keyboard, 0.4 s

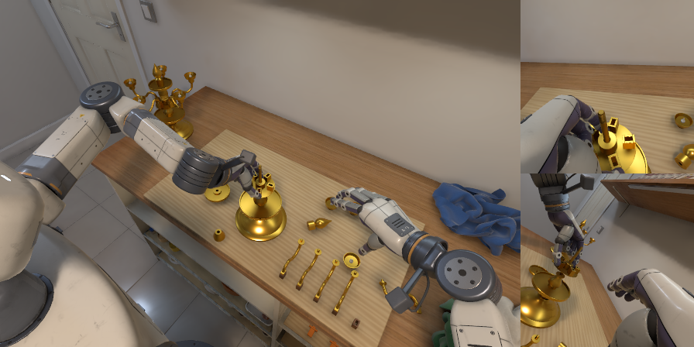R 181 512 321, -27 84 46, -42 -54 73, 96, tips 15 -12 123, 21 106 124, 4 106 125, -13 107 122, -28 104 102. L -9 558 468, 49 87 -3, -10 2 -99, 28, tips 13 -19 124, 14 -78 125, 6 -45 63, -10 -43 56, -22 -42 51. Base. Camera 1603, -1 74 67, 100 1 0

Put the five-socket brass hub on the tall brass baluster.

L> f16 x15 thumb 2 -1 0
